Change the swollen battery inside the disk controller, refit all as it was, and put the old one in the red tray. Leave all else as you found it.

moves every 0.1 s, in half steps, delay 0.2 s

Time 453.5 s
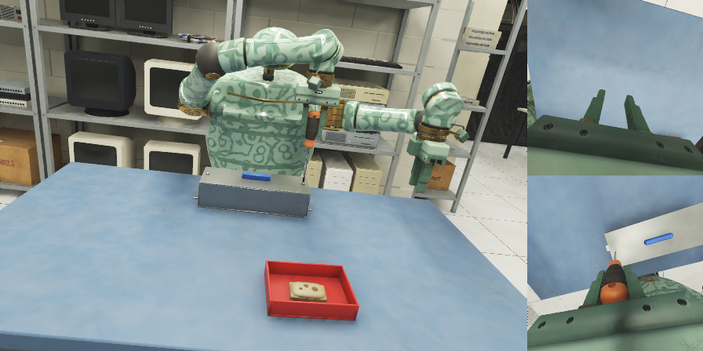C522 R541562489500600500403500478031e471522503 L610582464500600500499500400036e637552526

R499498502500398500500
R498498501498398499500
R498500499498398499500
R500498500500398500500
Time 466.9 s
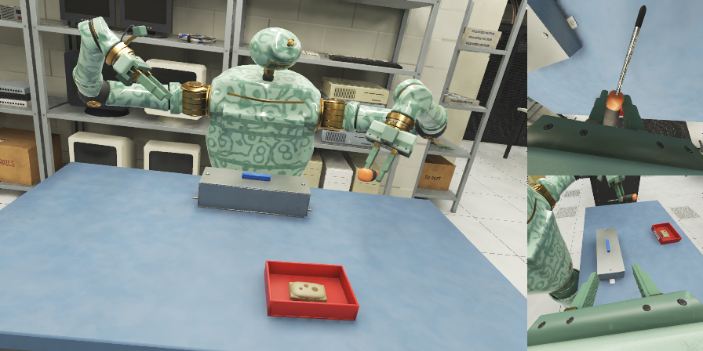C522 R446548486581558492501486401059e375561542 L584578457470590468588513454026e639552530

L580512484507466490500
L577512486507466490500
L578512484509466490500
L578514484509466490500
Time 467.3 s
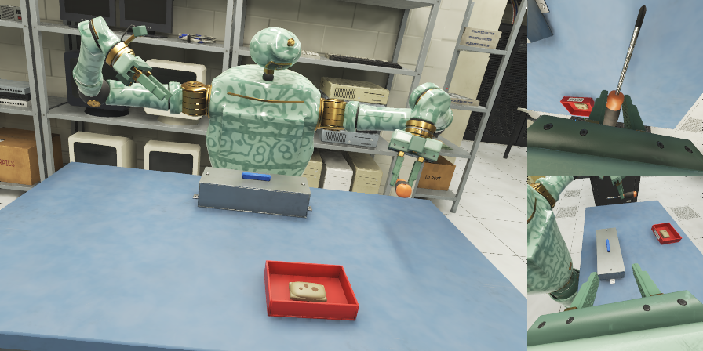C522 R446548486581558492501486401059e375560542 L599580454483593468597509476026e640552532

L577518486509468490500
L573534486507470490500
L564560488507472492500
L548582492506478493500
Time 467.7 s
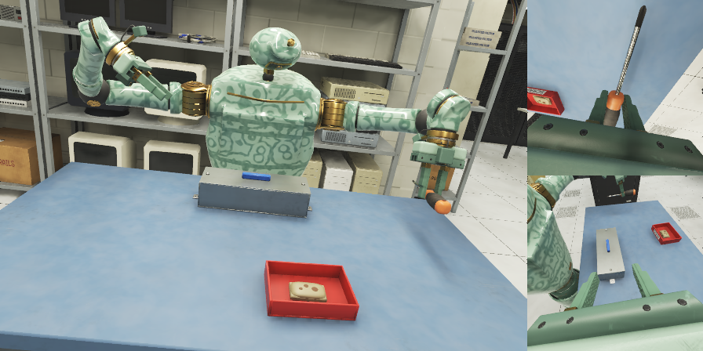C522 R446548486581558492501486401059e375560542 L616586450497596472600503501026e640552531

L524594497
L506592502498498499500
L499580502
L498558501
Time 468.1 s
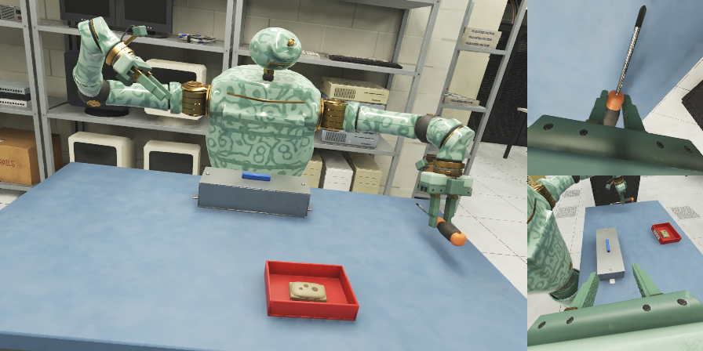C522 R446548486581558492501486401059e375560542 L623605449503597475599500511026e641559532

L498540501e501504502
L499522502
R499498502 L499506502
hold
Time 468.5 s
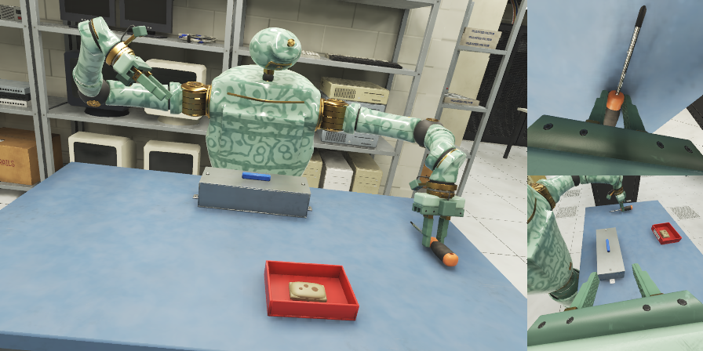C522 R446548486581558492501486401059e375560542 L623615449502597474599500511026e641561533

hold
hold
L499498502500500500534
hold
hold
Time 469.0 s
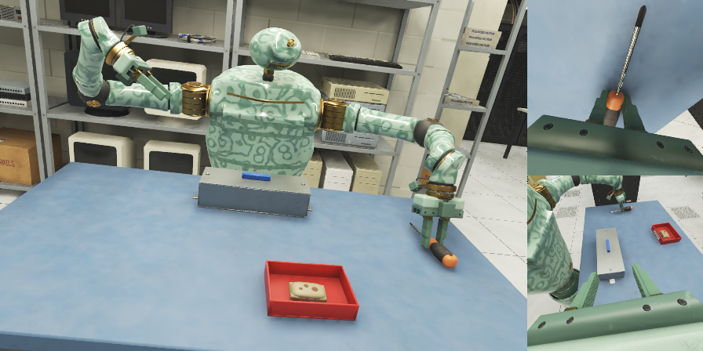C522 R446548486581558492501486401059e375560542 L623615449502597474599500511034e641561533

hold
L500490500
L500474500
L500452500
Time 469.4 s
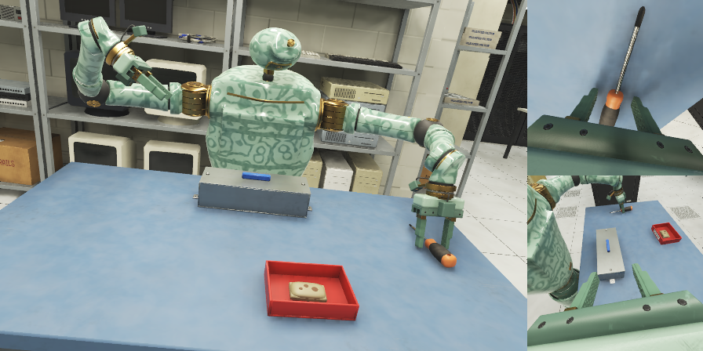C522 R446548486581558492501486401059e375560542 L623615449502597474599500511060e641560533

L500430500
L500416500
L499412502
L499426502
